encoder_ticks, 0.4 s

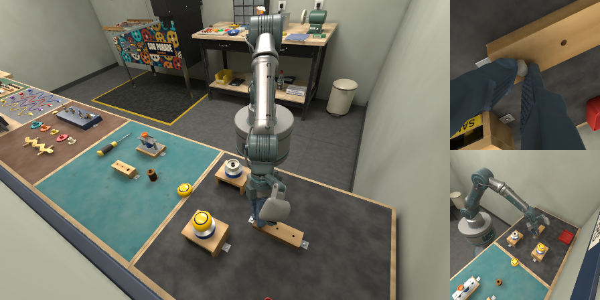R joints -19 31 97 0 30 62, 655 214 38, 36 12 -92, 62 71 33, 10. Torso joints 65. Camera 966 310 651, -63 -39 -68, -45 89 -10
1833,2401,3150,2048,2384,2749,10,65

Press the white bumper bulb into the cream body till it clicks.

1833,2398,3150,2047,2387,2750,9,65
